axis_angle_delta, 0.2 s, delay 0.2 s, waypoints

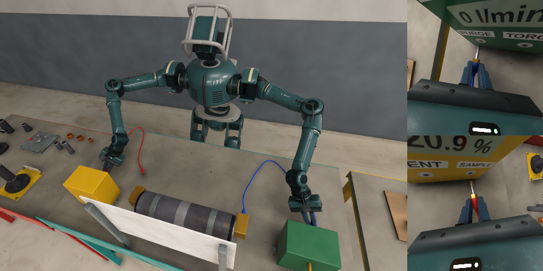R 571 -420 51, 43 -44 -79, 2 -87 50, 14. L 565 569 52, 42 47 -78, 4 -86 -50, 14. Base. Camera 989 319 918, -65 -27 -71, -31 95 -7

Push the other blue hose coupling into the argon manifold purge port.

right position: 1.6 -0.2 0.2; rotation: -0.47 -0.59 0.66 0.1; gripper: 0.0
left position: 1.3 0.0 0.1; rotation: -0.17 0.99 0.01 0.7; gripper: 0.0
base: 0.0 0.0 0.0
